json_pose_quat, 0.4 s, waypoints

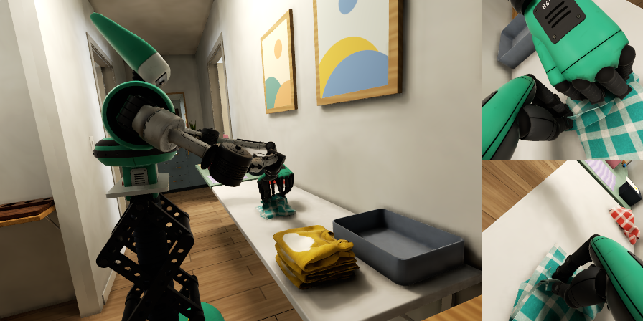R 458 -18 65, 1 -1 -100, -3 100 -1, 0, tips 15 36 124, 21 51 126, 9 51 127, -13 47 122, -27 49 109. L 551 4 73, 0 0 -100, -6 100 0, 0, tips 16 -43 125, 22 -53 126, 4 -48 125, -12 -47 122, -27 -49 110. Base. Camera 102 -948 408, 27 95 -16, 95 -29 -9
{"right": {"position": [0.458, -0.018, 0.065], "rotation": [0.003, -0.017, 1.000, -0.005], "gripper": 0.000, "thumb": [0.015, 0.036, 0.124], "index": [0.021, 0.051, 0.126], "middle": [0.009, 0.051, 0.127], "ring": [-0.013, 0.047, 0.122], "little": [-0.027, 0.049, 0.109]}, "left": {"position": [0.551, 0.004, 0.073], "rotation": [0.002, -0.029, 1.000, 0.001], "gripper": 0.000, "thumb": [0.016, -0.043, 0.125], "index": [0.022, -0.053, 0.126], "middle": [0.004, -0.048, 0.125], "ring": [-0.012, -0.047, 0.122], "little": [-0.027, -0.049, 0.110]}, "base": [0.000, 0.000, 0.000]}

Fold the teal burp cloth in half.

{"right": {"position": [0.459, -0.037, 0.098], "rotation": [0.002, -0.018, 1.000, -0.005], "thumb": [0.020, 0.076, 0.103], "index": [0.019, 0.028, 0.115], "middle": [0.005, 0.038, 0.119], "ring": [-0.013, 0.048, 0.122]}, "left": {"position": [0.553, -0.020, 0.111], "rotation": [0.001, -0.029, 1.000, 0.000], "thumb": [0.021, -0.081, 0.103], "index": [0.019, -0.028, 0.114], "middle": [0.005, -0.037, 0.119], "ring": [-0.012, -0.048, 0.122]}}
